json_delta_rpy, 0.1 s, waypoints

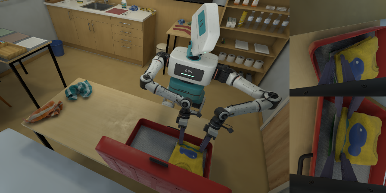R 527 107 67, 43 17 -89, 90 3 44, 19. L 522 238 67, 45 -11 -89, 89 2 45, 19. Base. Camera 1131 108 968, -66 -30 -69, -43 90 3

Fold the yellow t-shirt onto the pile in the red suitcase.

{"right": {"position": {"x": -1.1, "y": -0.7, "z": 1.7}, "rotation": {"roll": -0.2, "pitch": 1.0, "yaw": 0.0}, "grip": 0.18}, "left": {"position": {"x": -1.2, "y": -0.5, "z": 1.8}, "rotation": {"roll": -0.2, "pitch": 1.0, "yaw": 0.0}, "grip": 0.18}}
